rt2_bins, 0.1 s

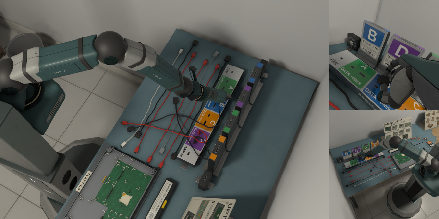R 420 -591 56, 36 -2 -93, 8 -100 5, 7, tips 13 32 106, 19 63 110, 6 45 62. Base. Camera -305 -755 1431, 39 23 -89, 38 -92 -7

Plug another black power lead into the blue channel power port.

0 128 128 121 130 126 125 255 128 128 128 128 128 128 128 128 128 128 128 128
